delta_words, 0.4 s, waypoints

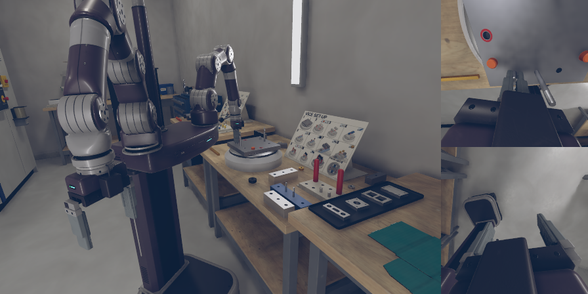R -238 282 418, 0 100 0, -50 0 -86, 94. L 69 405 1397, 0 100 0, 13 0 -99, 11. Base. Camera 537, -2 30 95, 100 6 0

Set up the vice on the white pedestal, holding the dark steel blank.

R right 1 near 1 L down 8 tipaway 0 close 11 B500500499
